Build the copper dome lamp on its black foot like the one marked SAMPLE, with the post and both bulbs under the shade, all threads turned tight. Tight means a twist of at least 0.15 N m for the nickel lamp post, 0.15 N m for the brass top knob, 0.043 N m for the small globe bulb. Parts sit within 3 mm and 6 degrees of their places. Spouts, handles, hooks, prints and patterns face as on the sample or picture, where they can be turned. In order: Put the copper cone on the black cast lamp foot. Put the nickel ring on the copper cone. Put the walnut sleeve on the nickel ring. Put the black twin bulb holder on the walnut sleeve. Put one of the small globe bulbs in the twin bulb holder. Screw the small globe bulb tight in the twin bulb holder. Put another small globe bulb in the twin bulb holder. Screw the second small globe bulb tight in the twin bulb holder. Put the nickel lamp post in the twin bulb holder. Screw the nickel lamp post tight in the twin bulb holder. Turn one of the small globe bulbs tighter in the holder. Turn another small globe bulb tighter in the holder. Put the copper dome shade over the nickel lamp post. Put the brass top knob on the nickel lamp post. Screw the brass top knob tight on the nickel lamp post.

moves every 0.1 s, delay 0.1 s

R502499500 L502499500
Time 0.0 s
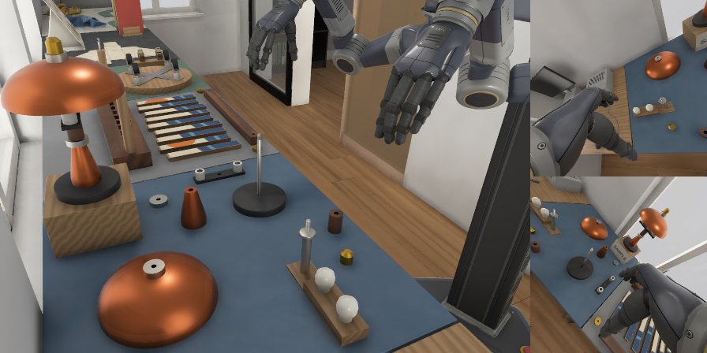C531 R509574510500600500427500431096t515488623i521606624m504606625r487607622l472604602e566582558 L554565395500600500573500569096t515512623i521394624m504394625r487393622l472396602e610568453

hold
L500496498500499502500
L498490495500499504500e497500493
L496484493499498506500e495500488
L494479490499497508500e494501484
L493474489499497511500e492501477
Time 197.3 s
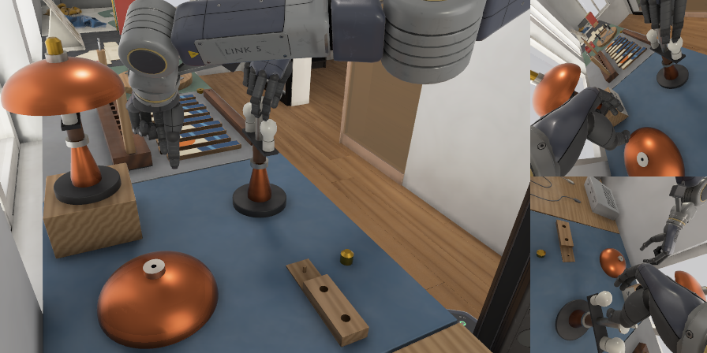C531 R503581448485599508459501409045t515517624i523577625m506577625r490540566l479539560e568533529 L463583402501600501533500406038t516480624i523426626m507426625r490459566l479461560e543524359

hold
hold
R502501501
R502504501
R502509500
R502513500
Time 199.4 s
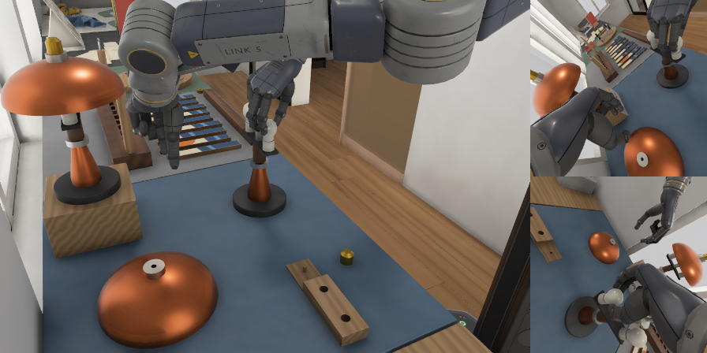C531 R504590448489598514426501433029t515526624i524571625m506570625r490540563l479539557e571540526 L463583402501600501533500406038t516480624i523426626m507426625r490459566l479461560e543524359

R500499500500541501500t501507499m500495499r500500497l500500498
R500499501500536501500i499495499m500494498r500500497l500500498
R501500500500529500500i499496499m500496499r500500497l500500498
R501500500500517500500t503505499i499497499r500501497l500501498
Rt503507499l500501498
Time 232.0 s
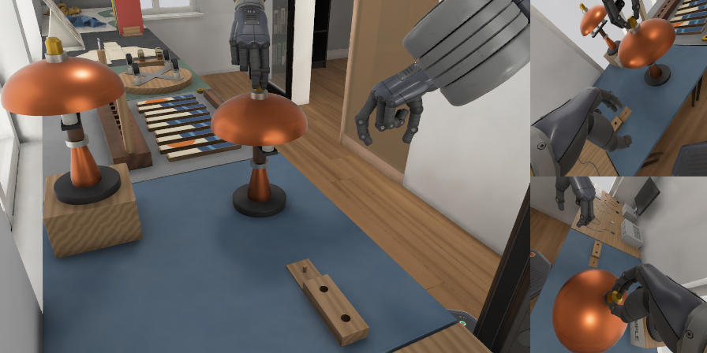C531 R498571460500600501505501400019t515529624i524563625m506562625r490540562l479539556e560523523 L556583419500600500600500501055t515488624i524418626m506418626r490460566l478461559e550526350

R503500500500547500500t502515496i499492498l500500498
R503500500500546500500t502514496i499492497m500491496r500501497l500500498e517519511
R502500499500547500500l500501498e515532495
R502499500500548500500r500501498l500501498e509529486
R502499500501549501500
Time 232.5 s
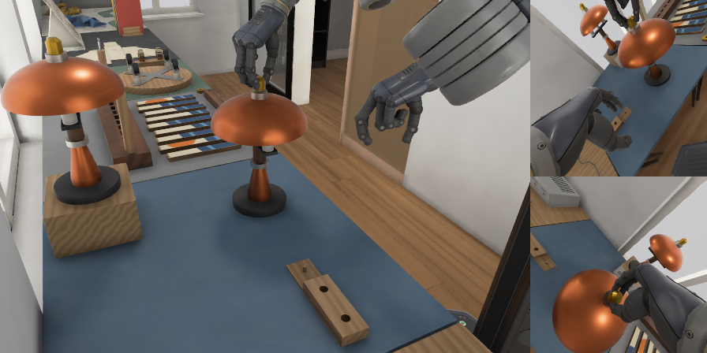C531 R499571460501600500426501433017t514530624i524563625m506562625r490541558l479540553e571534533 L556583420500600500600500501055t515488624i524418626m506418626r490460566l478461559e550526350

R502499499501550500500r500501498l500501499
R502499499501551500500
R502499499501550500500t502510498i499494499m500494498e482498465
R501499499501544501500t501503499i500498499m500498499r500500501
R501499499501535500500t500499500i500501500m500501500r500499501l500499501
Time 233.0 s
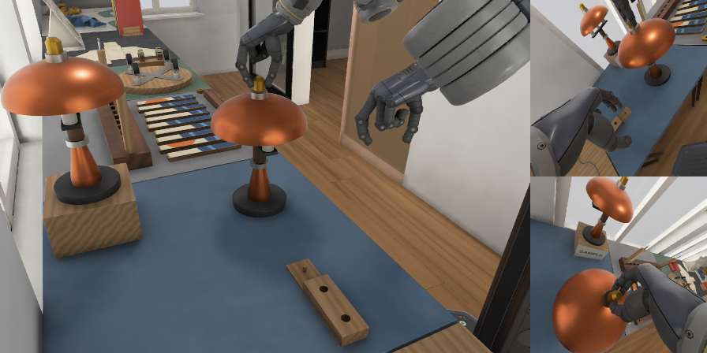C531 R499571460501600500402501519018t514530624i524563625m506562625r490542556l478541551e567539520 L556583420500600500600500501055t515488624i524418626m506418626r490460566l478461559e550526350

R502499500501521500500t500498500i500503500m500502500
R502499500501509500500t500497500i500504500m500503500
R502500501500501500500t500496500i500505500m500505500
R502500501500494500500t501496500m500506500r500499503l501499503
R501500501500483500500i499502500m500504500r500499506l501499504e504499516
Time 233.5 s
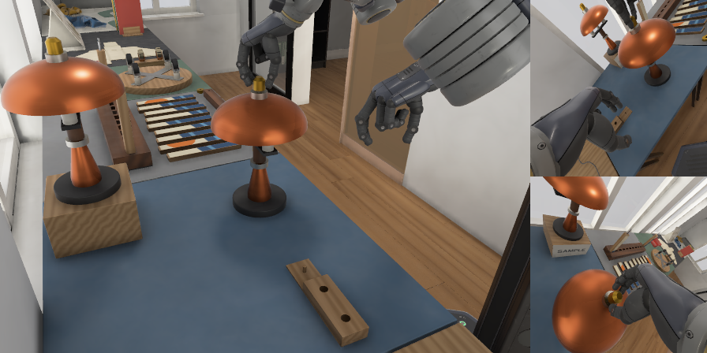C531 R499571460500600500413500549028t514525624i525568625m506568625r490541557l478540552e564538511 L556583419500600500600500501055t515488624i524418626m506418626r490460566l478461559e550526350

R501499501500471499500i499501500l500500502
R502499501500459499500r500499503l500500502
R502500501500452500500r500500502l500500502e516501535
R501499502499450500500r500500502
R501499502499450500500l500500502
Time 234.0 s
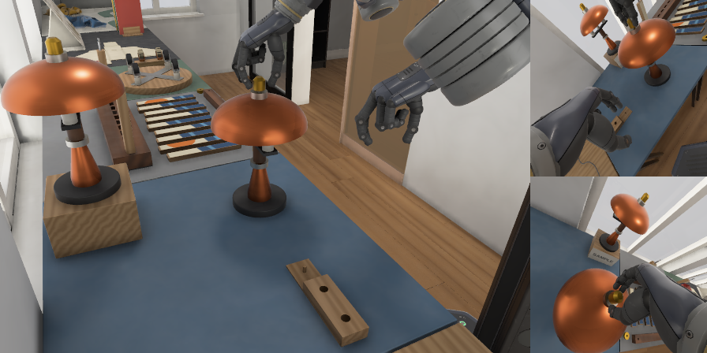C531 R499571460501600501401501484032t515524624i524570625m506570625r491540564l478539557e569539524 L556583420500600500600500501055t515488624i524418626m506418626r490460566l478461559e550526350

R501499501499451501500r500500502
R500499500499453501500l500500502
R500499500499454500500
R501499500499454500500
R501499500500452500500
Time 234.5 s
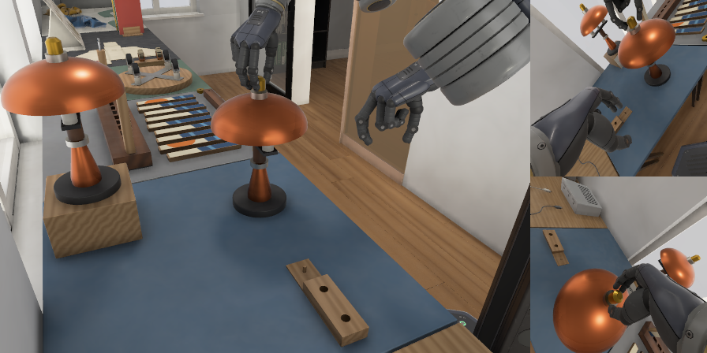C531 R499571460501600500451501413032t515524624i524570625m506570625r491540566l478539560e570535531 L556583420500600500600500501055t515488624i524418626m506418626r490460566l478461559e550526350

R501499500500450500500t500501500m500498500
R501498499499454500500t500504500i500496500m500495500
R501499499499462500500
R501499500500474501500t500504500i500496500m500495500
R502499501500487501500t500503500i500496500m500495500
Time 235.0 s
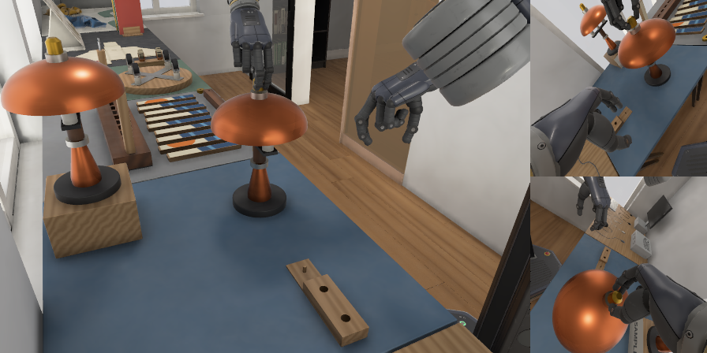C531 R498571460501600500528500404024t515527624i524566625m506566625r491540566l478539560e558524516 L556583419500600500600500501055t515488624i524418626m506418626r490460566l478461559e550526350

R502499501500494500500t500499500i500496500m500495500
R502499501500497500500t500498500i500496500m500495500
R502500501501500500500t500503500i499500500m500499499e498495499
R501500502501503500500t501510498i499497499m500496498r499501498l501500499
R501500502500513500500t501516496i499495498m500494497r500500497l501500497
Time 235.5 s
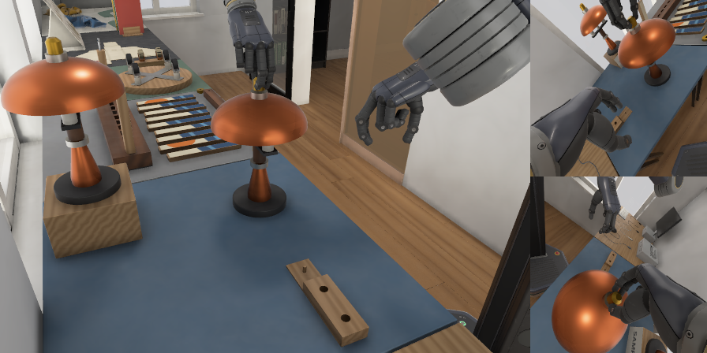C531 R499571460500600500536500407021t515526624i524563625m506561626r491540566l478539560e556521511 L556583419500600500600500501055t515488624i524418626m506418626r490460566l478461559e550526350

R502500501500525501500i499493498m500492497r500500497
R502499502500537501500i499492498r500500497l501500497
R502499502500546500500m500492497r500500497e525522536
R502499501500550500500t502515496r500500497l500500498
R503500500500549500500i499491497m500491496r500500497l500500498e523524516
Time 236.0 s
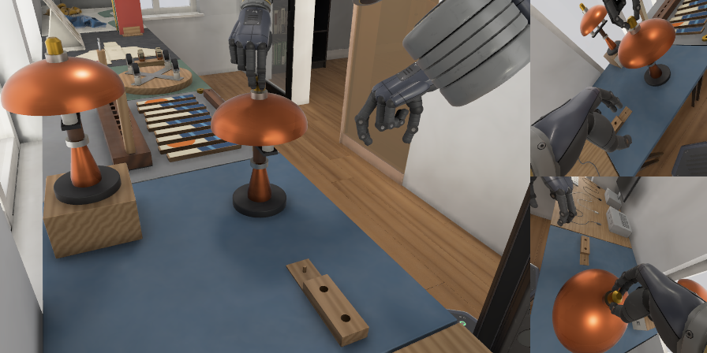C531 R498571460501600501475501403018t514530624i524563625m506561625r490540561l479539555e564530526 L556583420500600500600500501055t515488624i524418626m506418626r490460566l478461559e550526350

R503500500500549500500l500500498e521531500
R502499501500549500500t503515495r500501497l500501498
R502499500501550500500t504515496l500501498
R503499500501551500500
R503499500501551500500r499501499l500501499
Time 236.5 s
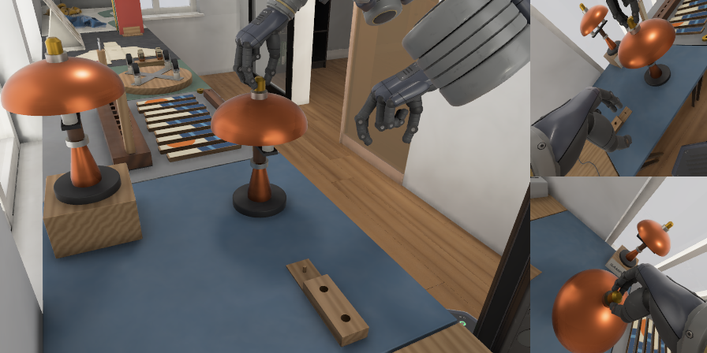C531 R499571460501600500408501462017t514530624i524563625m506561625r491540557l479540552e573542528 L556583420500600500600500501055t515488624i524418626m506418626r490460566l478461559e550526350

R502499499501551500500
R502499499501548500500t501508498i499496499m500495498
R502499499501541500500t499500500i500500501m500500501r501499500l500499500
R502499499501529500500t500499500i500502500m500502500
R502499500501516500500t501498500i500503500m500502500
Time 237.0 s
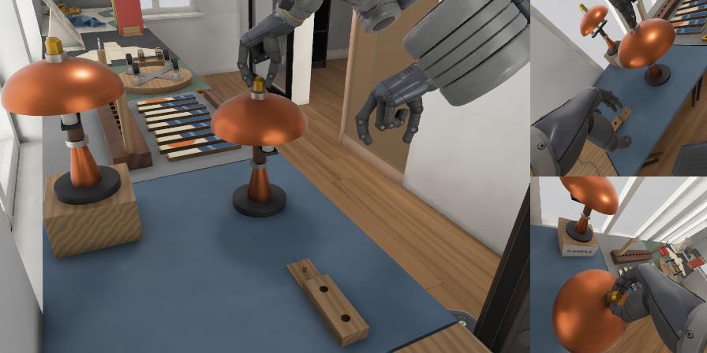C531 R499571460500600499410500543020t513529624i525564626m507563626r490541557l478541552e567543512 L556583420500600500600500501055t515488624i524418626m506418626r490460566l478461559e550526350

Rt501497500i500504499m500503499
R502500501501499499500t501495500i500505500m500506499r500500502l501500502
R502500501501489499500m500506499r499501505l500500503e501498509
R501500501500477500500i499502500m500504500r499500504l500499503
R501500501500465500500m500501500l500499505
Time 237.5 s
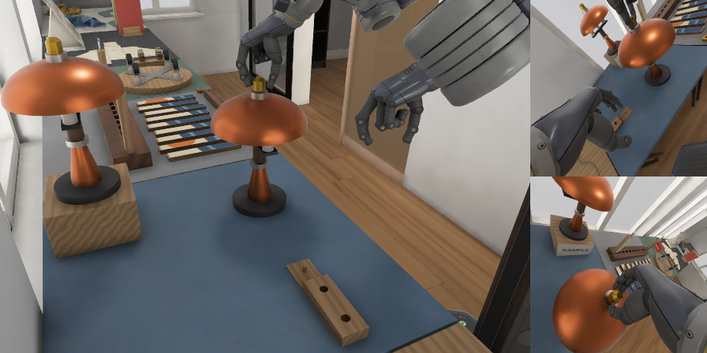C531 R499571460500600500409500541032t515524624i524570625m507570625r490540560l478540554e566542510 L556583419500600500600500501055t515488624i524418626m506418626r490460566l478461559e550526350

R502500501500455500500r500500502e515503533
R501499502499450500500r500500502l501500504
R501499502499449500500r500500502
R501499501499449500500r500500502
R500498501499449500500r500500502
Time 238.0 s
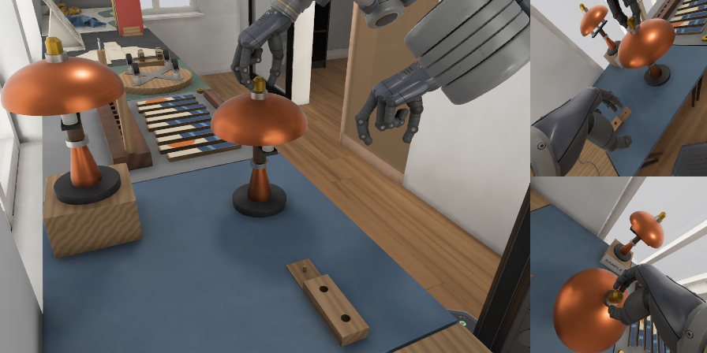C531 R499571460501600501410501457032t515523624i524570625m507571625r490540564l479539559e573543525 L556583420500600500600500501055t515488624i524418626m506418626r490460566l478461559e550526350

R500499501499450500500r500500502
R500499500499451500500
R501499500499450500500
R501498500499449500500
R501498499499451501500t500505500i500496500m500495500
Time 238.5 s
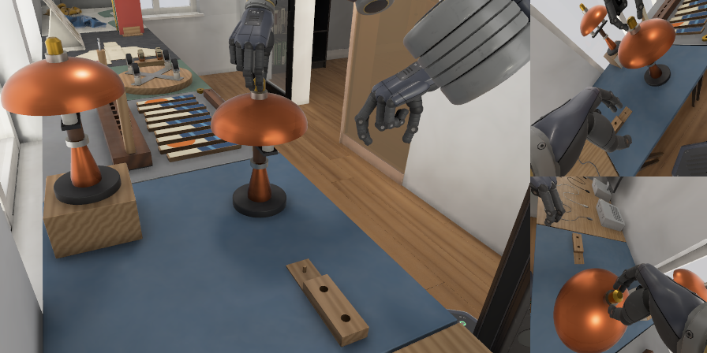C531 R499571461501600501481501402032t515523624i524570625m507571625r490540566l479539560e567535525 L556583420500600500600500501055t515488624i524418626m506418626r490460566l478461559e550526350

R501499499500457501500
R501499500500469500500i500496500m500495500
R502499500500484500500t500504500i500496500m500495500
Rt500504500i500496500m500495500
Rt500499500i500496500m500495500
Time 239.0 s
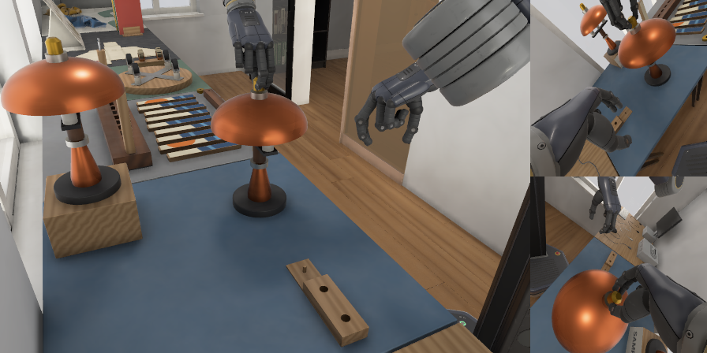C531 R498571460500600500537500407021t515528625i524564625m507563625r490540566l479539560e556523510 L556583419500600500600500501055t515488624i524418626m506418626r490460566l478461559e550526350

Rt500502500i500499500m500499500
Rt501509498i499497499m499497498r500500499l500500499
R501500502500501500500t502516496i499494498m499494497r500500497l500500497
R501500502500512500500t502518494i499492497m500492496e505506515
R502499501500526500500r500500497l501500497
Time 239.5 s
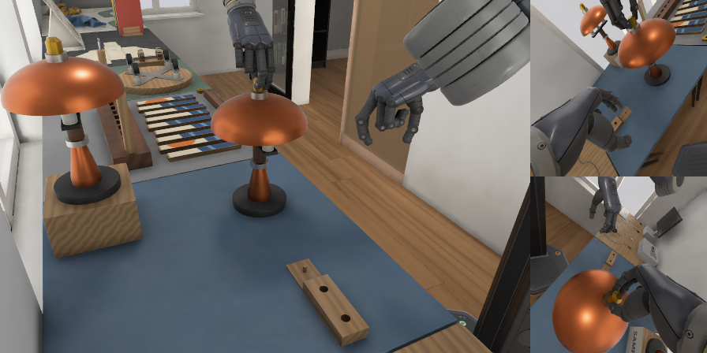C531 R498571460501600500535500406018t515530624i524563625m506562625r490540564l479539558e556523510 L556583419500600500600500501055t515488624i524418626m506418626r490460566l478461559e550526350

R503499501500538501500t502516495i499491497m500492497r500500497
R503499501500547501500l501501498
R503499501500550500500r500500497l500500498
R503499500500550500500
R502499500500550500500r500501497l500500498e520523505
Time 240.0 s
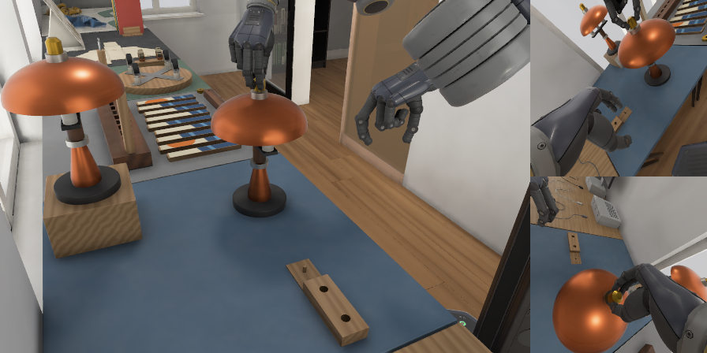C531 R498571460501600501458501409017t513531624i524563625m507562625r490540560l479540554e568535526 L556583420500600500600500501055t515488624i524418626m506418626r490460566l478461559e550526350

R502499500500550501500
R502499500500550501500
R502499499500551500500t505516496r499501499l500501499
R502499499501552500500
R502499499501553500500i498492498
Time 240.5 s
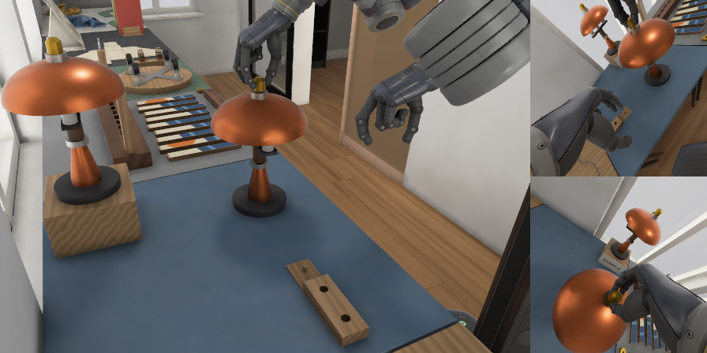C531 R499571460501600499402501480017t514531624i524563625m507562625r490541557l479540552e573545524 L556583420500600500600500501055t515488624i524418626m506418626r490460566l478461559e550526350

R502499499501548500500t501507498i499496499m500496499e483495467
R501499499501540500500t499500500i500499500m500501500r501500500l500499500
R501499499501528500500t499498500i500501500m500502500
R502499499501515500500t500498500i500503500m500503500
Rt501497500i500504500m500503500
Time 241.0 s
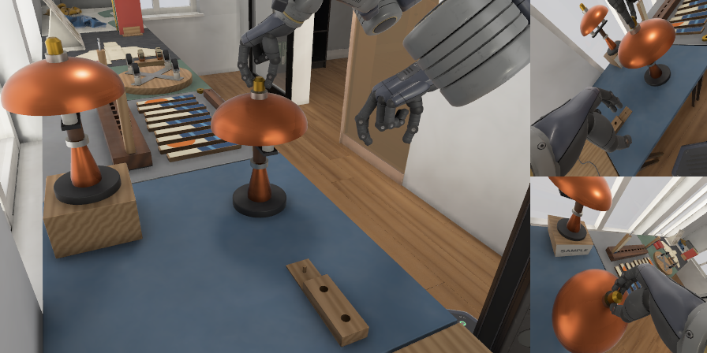C531 R499571460500600500413500549021t513528624i524564625m507565625r491541557l478540552e567543509 L556583419500600500600500501055t515488624i524418626m506418626r490460566l478461559e550526350

R501500501501499500500t501495500i500505500m500506500r499499502l501500502
R501499501500489500500t501496500r499499504l501500503
R502499501500476500500m500503500
R502500502500464500500t501499500r500500506l500499505e512504530
R501500502500455500500
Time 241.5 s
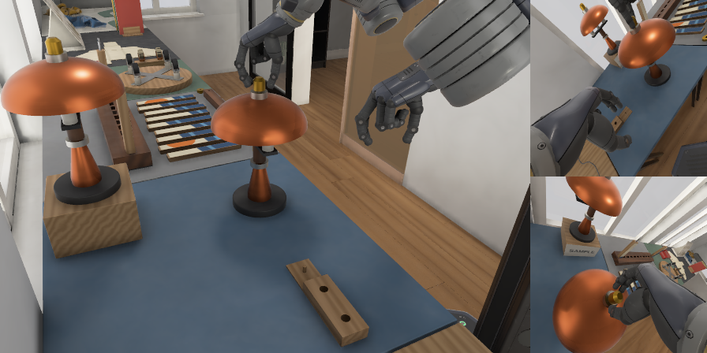C531 R499571460500600500404500528032t514524624i524570625m507571625r490540561l479540555e568544511 L556583419500600500600500501055t515488624i524418626m506418626r490460566l478461559e550526350

R501500502500451500500r500500504l500500503
R502499501499449500500
R501499501499450500500l501500501e504490522
R500499501499451500500
R500499501499451500500
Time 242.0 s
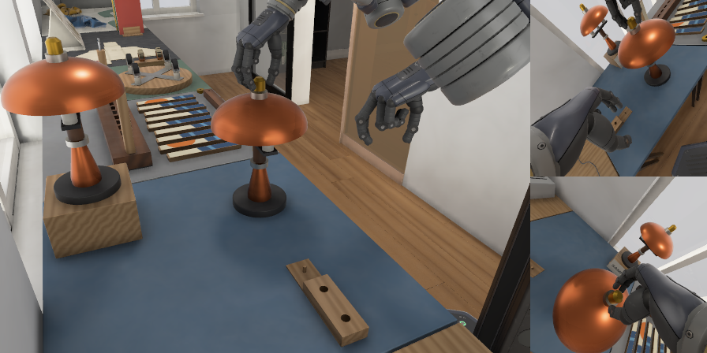C531 R499571460500600501419501441032t515523624i524570625m507571625r490540566l479539559e574543526 L556583420500600500600500501055t515488624i524418626m506418626r490460566l478461559e550526350

R500499500499451500500
R501499500500451500500
R501499500500450500500
R501498499499453500500t500505500i499495500m500495500
R501498499499459500500
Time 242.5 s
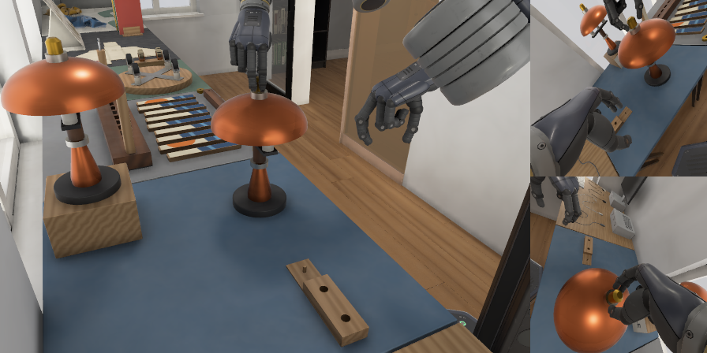C531 R498571461501600501498501400032t515523624i524570625m507570625r490540566l479539560e564533522 L556583420500600500600500501055t515488624i524418626m506418626r490460566l478461559e550526350

R502499500500470500500t500505500i500495500m500494500
R502499500500483501500t500505500i500495500m500494500
R502499501500493501500t500499500i500495500m500494500
R502500501500497500500t500499500i500499500m500494500
Rt501508498i500498499m500498498
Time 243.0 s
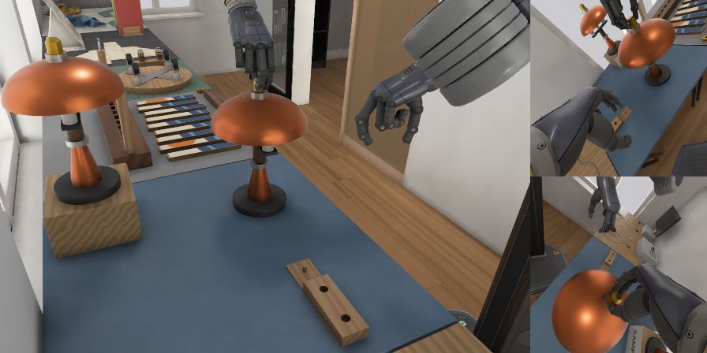C531 R499571460500600500536500407021t515527625i524563626m507562626r490540566l479539560e557524511 L556583419500600500600500501055t515488624i524418626m506418626r490460566l478461559e550526350

R501500502500502500500t501516496i499495498m499496497r500500497l500500498
R501500502500510500500t502518495i499494498m499495497
R502499501500521500500t501513497r500500497l501500497e511513523
R502499501500533500500r500500497l501501497
R502500501500543500500
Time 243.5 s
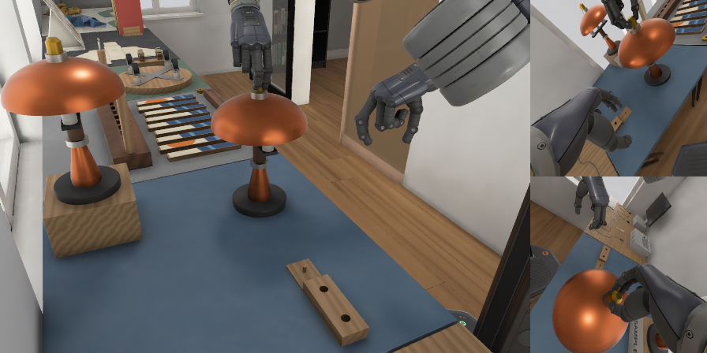C531 R498571460501600500515500401018t514530624i524563625m506562625r490540563l479539557e559527515 L556583420500600500600500501055t515488624i524418626m506418626r490460566l478461559e550526350

R502500501500549501500t502514496i499493498r500500497l500500498
R502499501500550500500t502515495m500493497l500500498
R502499500500549500500t503516495i498491498m500492497r500501497l500500498
R502500500500549500500i498491497l500501498
R502499500500549500500r500501498l500501498
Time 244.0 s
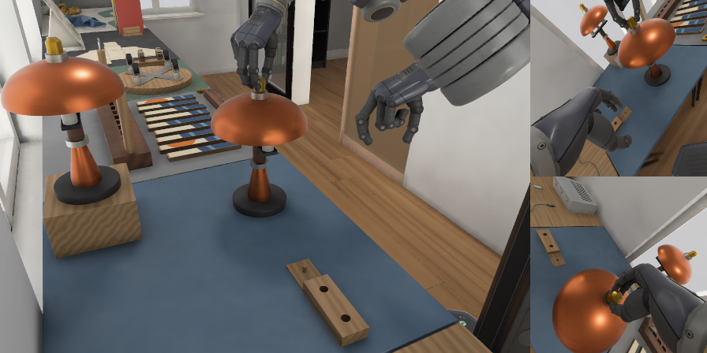C531 R499571460500600500432500427017t514530624i524563626m506562625r490541558l479540553e572540528 L556583420500600500600500501055t515488624i524418626m506418626r490460566l478461559e550526350

R502499499500550500500e498506488
R502500499501551500500
R502499499501552500500t502516495r499501499l500501499
R501499499500550500500t501510497i499494498m500495498r500501499
R501499499500543500500t500502500i500499500m500499500r501500500l500500501e483493468
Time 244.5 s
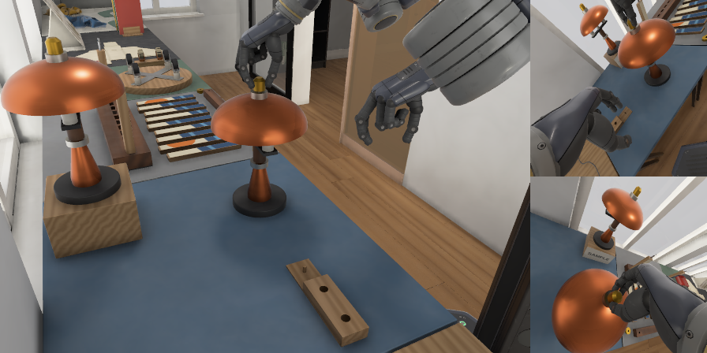C531 R499571460500600500401500512017t514530624i524563625m506562625r490542556l478541551e571544520 L556583420500600500600500501055t515488624i524418626m506418626r490460566l478461559e550526350

R502499500501533500500t501499500i500501500m500501500r500499501l500499501
R502499500501520499500t501498500i500503500m500502500
R502500500501508499500t501497500i500504500m500503500
R501500500501501499500t501495500i500505500m500506500r500500501
R501499501500493500500i500504500m500506499r500500502l501498502
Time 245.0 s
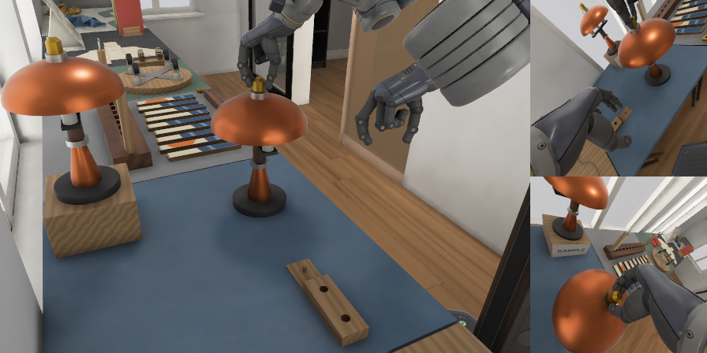C531 R499571460500600500414500551025t514527624i524567625m506566626r490541557l478541552e566542509 L556583419500600500600500501055t515488624i524418626m506418626r490460566l478461559e550526350

R501499501500481500500r500501504l501499505
R502500501500469500500m500501500r500500504
R502500502500458499500l500500503e514503533
R502500502500451499500r500500502l500500502
R501499502499448500500r500500502
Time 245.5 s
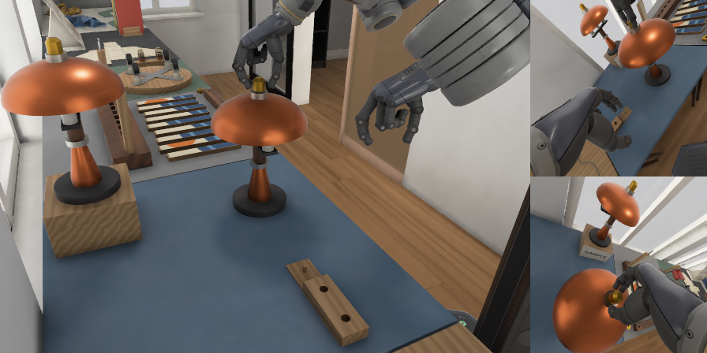C531 R499571460501600501400501500032t515523624i524570625m506571625r490541562l478539557e570543518 L556583419500600500600500501055t515488624i524418626m506418626r490460566l478461559e550526350

R501499501499448500500r500500502l501500502
R500498501499451500500r500500502e500488516
R501499500499452500500
R500499500499452500500r500499501
R500499500499451500500r500499501
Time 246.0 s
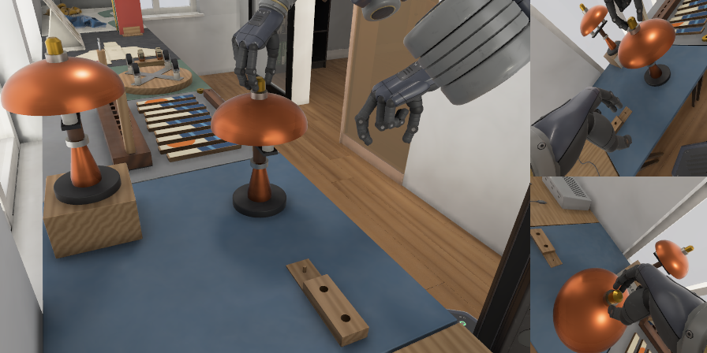C531 R499571460501600501441501420032t515523624i524570625m506570625r490541565l479539559e572539529 L556583420500600500600500501055t515488624i524418626m506418626r490460566l478461559e550526350

R501499500499449500500
R501499500499449500500t500504500i500497500m500496500
R501498499499455500500t500505500i500495500m500495500
R501499499500463501500t500505500m500495500
R502499500500478501500t500505500i500495500m500495500
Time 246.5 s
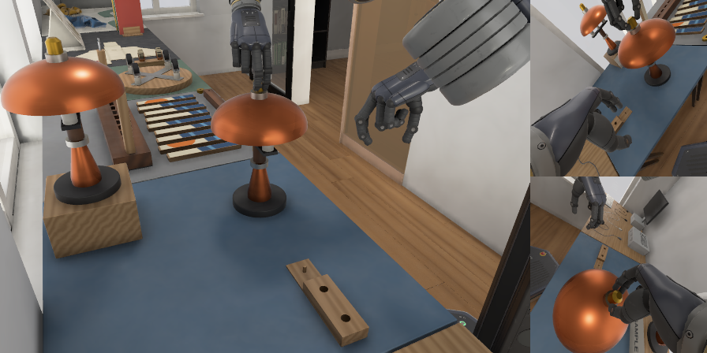C531 R498571460501600500518500402026t515526624i524567625m506567625r490540566l479539559e559527516 L556583420500600500600500501055t515488624i524418626m506418626r490460566l478461559e550526350

R502499501500492500500t500504500i500495500m500495500
Rt500499500i500495500m500495500
Rt500502500i500499500m500499500
Rt501509498i499497499m500497498
Rt501516496i499494498m500494497r500500497l500500498
Rt502519494i498491497m500492496
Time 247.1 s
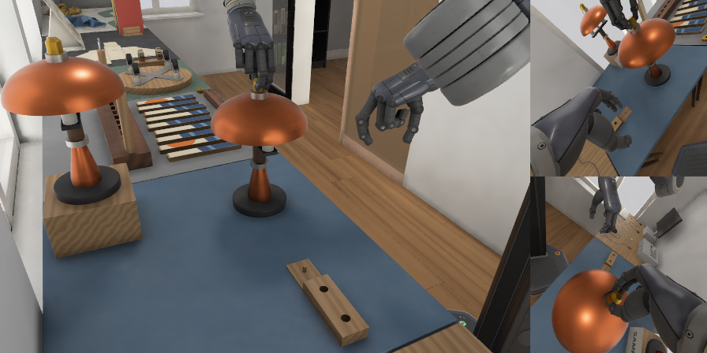C531 R498571460500600500537500407020t515528625i524563626m506562626r490540566l479539559e556523510 L556583419500600500600500501055t515488624i524418626m506418626r490460566l478461559e550526350

R502500502r500500497l501500497
Ri498490497m499491497r500500497
Rr500500497l501501498
Rr500500497l500500498
hold
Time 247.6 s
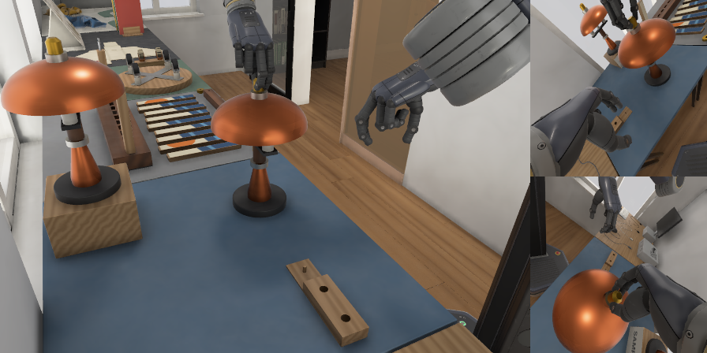C531 R498571460500600500537500407017t514530624i523563626m506562625r490540561l479539556e556523510 L556583419500600500600500501055t515488624i524418626m506418626r490460566l478461559e550526350

R501500501500506500500m500491496r500501497l500500498
R501500502500520500500e510512523
R502500502501534501500
R502500502501544501500r499501498l500501498
R502500502500549500500
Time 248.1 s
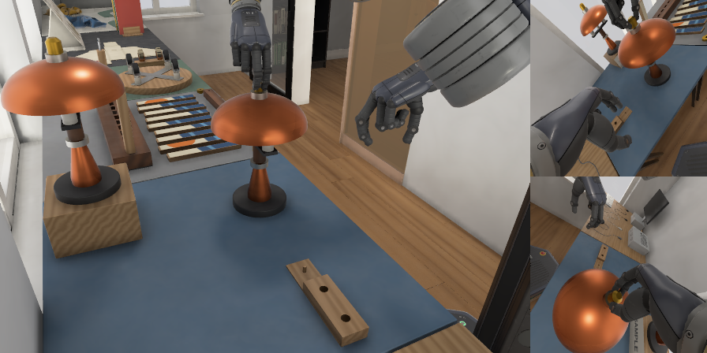C531 R498571460501600500518500402017t515530624i523563626m506561625r491541558l479540553e560528519 L556583419500600500600500501055t515488624i524418626m506418626r490460566l478461559e550526350

R502500501499551500500
R502500501500550501500r500502499l500501499e523526509
R502500501500550501500
R502500501500550500500
R502500500501551500500
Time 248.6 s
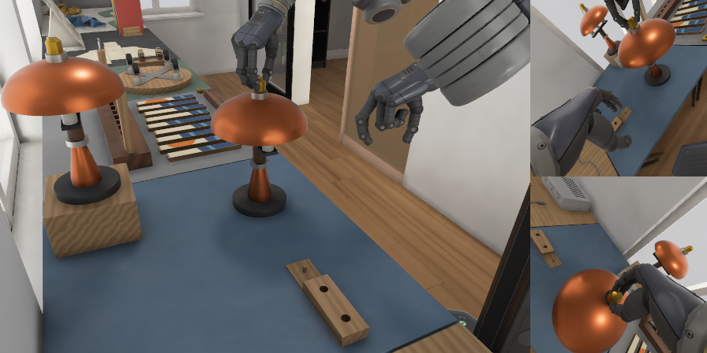C531 R499571460500600500434500425017t515530624i523563626m506562625r490542556l478541551e573542528 L556583420500600500600500501055t515488624i524418626m506418626r490460566l478461559e550526350

R502500500501552500500
R502500500500552500500
R502500500500550500500t501511497i499493498m500494498e484497467
R501500500501544500500t500503500i500498500m500499500
R501500500501534500500t500499500i500501500m500501500
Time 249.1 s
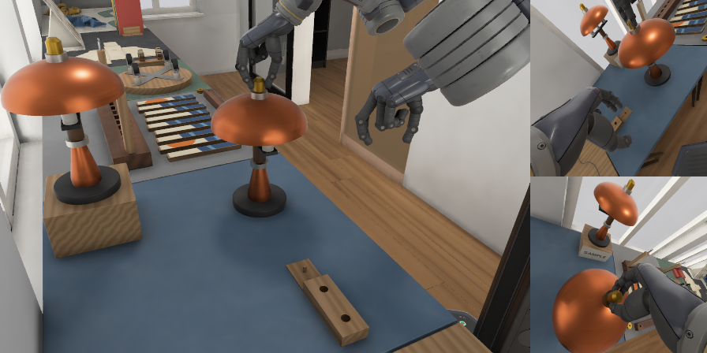C531 R499571460500600499402501520017t515530624i523563626m506561625r490543555l478541551e570545516 L556583420500600500600500501055t515488624i524418626m506418626r490460566l478461559e550526350

R502500500501520500500t500498500i500503500m500503500
R502500500501508500500t501497500i500504500m500503500
R501499501500500500500t501495500i500506500m500506500r500499501l500500501
R501499501500493500500m500506500r500498504l500499503
R502499501500481500500r500497505l501497504
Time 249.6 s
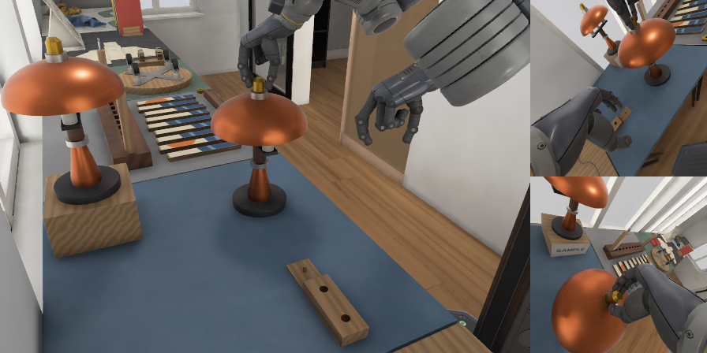C531 R499571460500600500414500551027t515525625i524568626m506566626r490543556l478541551e566543508 L556583419500600500600500501055t515488624i524418626m506418626r490460566l478461559e550526350

R502500501500469500500r500499506l501498505e510503526
R501500501500458500500
R501500501499452500500r500500502
R502499501499450500500r500500502l500500502
R501499501499449500500r500500502e505492524
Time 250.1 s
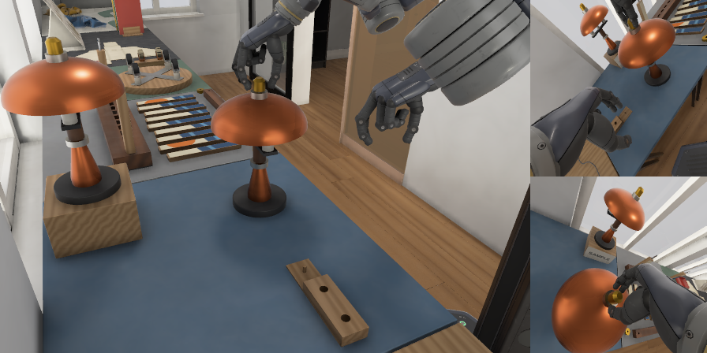C531 R499572460501600501400501491033t515523625i524570626m506570626r490541563l479539557e572545520 L556583420500600500600500501055t515488624i524418626m506418626r490460566l478461559e550526350

R500499501499450500500r500500502l500500502
R500499501499451500500r500500502
R501498501499452500500
R501498500499452500500
R501499500500450500500
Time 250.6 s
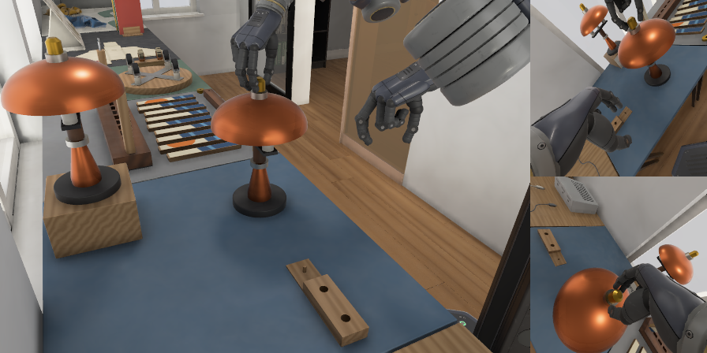C531 R499572461501600501447501415033t515523625i524570626m506571626r490541566l478539559e571539527 L556583420500600500600500501055t515488624i524418626m506418626r490460566l478461559e550526350

R501499499500450501500t500505500i500494500m500495500
R501498499499456501500t500506500i500493500
R501499500499465500500t500506500i500493500m500494500
R501499500500478500500t500505500i500493500m500494500
R502499501500490500500t500502500i500498499m500494500
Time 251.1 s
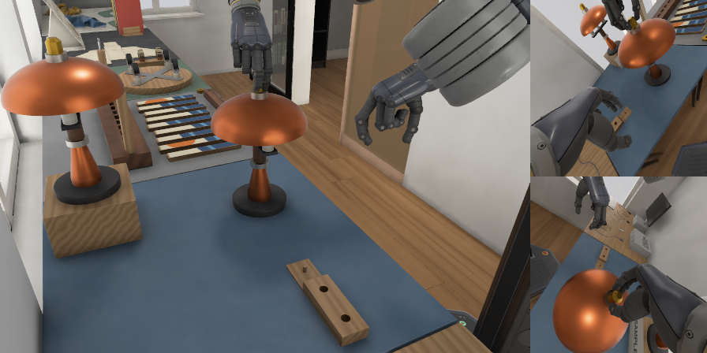C531 R498571460500600500527500404022t515528625i524565626m506565626r490541566l478539559e558526513 L556583419500600500600500501055t515488624i524418626m506418626r490460566l478461559e550526350

R502500502500496500500t500500499m500494500
Rt501506499i499494499m500498499
Rt501513497i499491498m500496497r500500498l501500499
R501500502501505500500t502519495i498488497m500493496r500500497l501500497
R501500502501517500500t502519494i498488496m500492496e510511518
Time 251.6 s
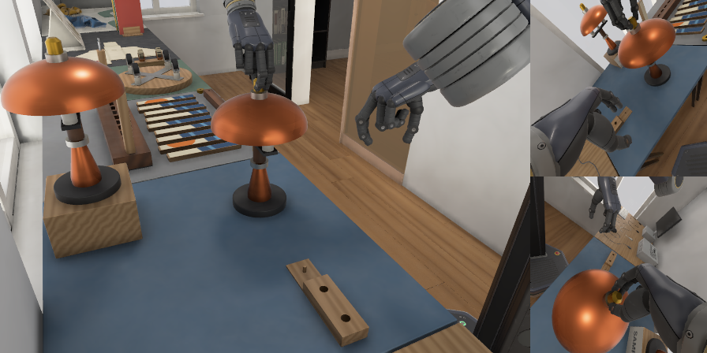C531 R498571460501600500536500407019t515528625i524563626m506562626r490541566l478539559e556524510 L556583419500600500600500501055t515488624i524418626m506418626r490460566l478461559e550526350

R502500502500529501500r500500497l501500497
R502500502500540501500r500500497
R502500502500548500500l501501498e528526533
R502500502500550500500m499491496r500500497l500500498
R502500501500550501500
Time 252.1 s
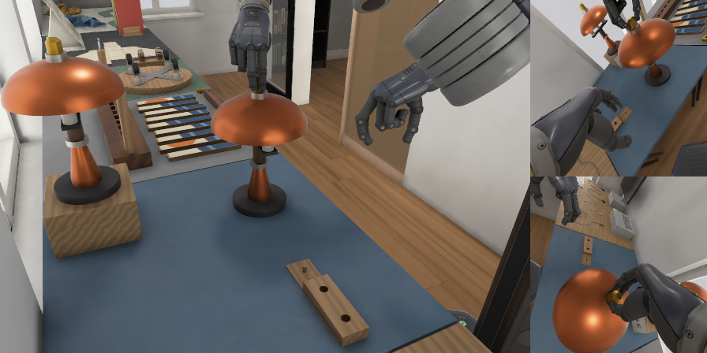C531 R498571460501600501479501402017t514530624i524562626m506562625r490540561l480539555e566534524 L556583420500600500600500501055t515488624i524418626m506418626r490460566l478461559e550526350

R502500501500550501500t504517495i498487496r500501497l500500498
R502500501500549501500
R502500500500549500500
R502500500500551500500r499501499l500501499
R502500500501552500500e488502475
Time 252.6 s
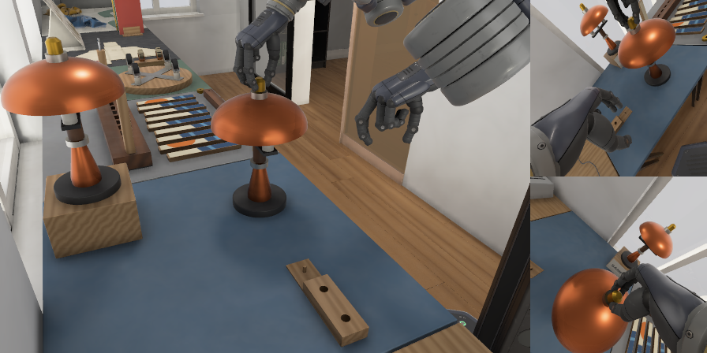C531 R499571460501600500409501458017t515530624i525562626m506561625r491541557l479539552e573543527 L556583420500600500600500501055t515488624i524418626m506418626r490460566l478461559e550526350

R502499500501551500500t502515496i498489497m500493498
R502499500501545500500t501506498i499496499m500497499
R501499499501538500500t500499500i500501500m500501500r501499500l500499501
R502500500500525500500t500499500i500502500m500502500
R502500500500512501500t501498500i500504500m500503500
